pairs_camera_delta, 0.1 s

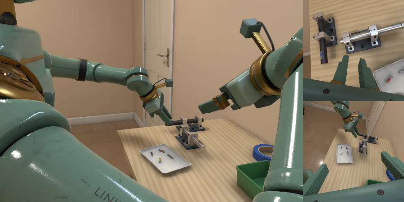R 156 -16 510, -26 20 95, 80 -50 32, 110. L 65 72 935, 55 71 45, -9 58 -81, 22. Camera 439, 0 -96 -29

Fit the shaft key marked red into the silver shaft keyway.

R: position x=+0 y=+0 z=+0 rotation rx=+0.0 ry=+0.0 rz=+0.0 | L: position x=-11 y=+15 z=-34 rotation rx=-1.5 ry=+4.4 rz=+12.0
